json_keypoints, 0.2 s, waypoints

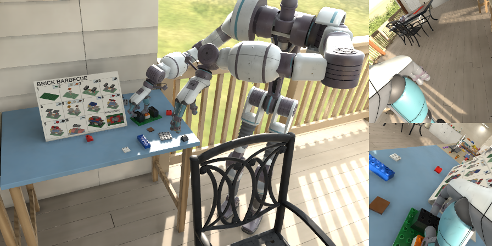R 399 -596 813, 5 -2 -100, 94 -35 5, 13, tips 24 34 133, 27 80 135, 9 55 79. L 682 -127 1127, 0 0 -100, -100 0 0, 119, tips 21 13 152, 30 -130 154, 6 -130 154. Base. Camera 1585 393 1803, -72 -42 -56, -54 84 7
{"right": {"points": [393.7, -593.9, 933.0, 383.5, -589.8, 812.4, 414.7, -601.5, 813.9], "thumb": [24.4, 34.0, 133.0], "index": [26.8, 80.1, 135.5], "middle": [8.5, 55.4, 78.7]}, "left": {"points": [681.8, -127.0, 1246.7, 612.5, -126.9, 1126.6, 751.5, -126.8, 1126.8], "thumb": [21.4, 13.5, 151.9], "index": [29.9, -129.6, 153.6], "middle": [5.8, -130.1, 154.5]}, "base": [0.0, 0.0, 0.000]}

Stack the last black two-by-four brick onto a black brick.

{"right": {"points": [393.7, -593.7, 933.7, 383.4, -589.8, 813.0, 414.7, -601.5, 814.6], "thumb": [24.4, 32.9, 133.1], "index": [26.7, 80.1, 135.5], "middle": [8.5, 55.4, 78.6]}, "left": {"points": [682.1, -127.2, 1246.2, 612.6, -127.1, 1126.1, 751.6, -127.1, 1126.2]}, "base": [0.0, -0.1, 0.000]}
